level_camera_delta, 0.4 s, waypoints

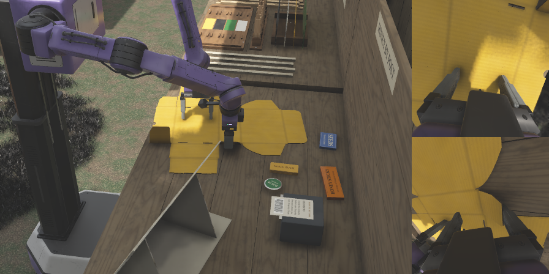R 79 955 1419, 1 95 30, -3 30 -95, 90. L -30 993 1595, 0 97 -26, -100 0 2, 91. Base. Camera 1011, 0 56 83, 100 0 0

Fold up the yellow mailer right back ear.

R505476565501500500499 L501514501500502501501 B500500500
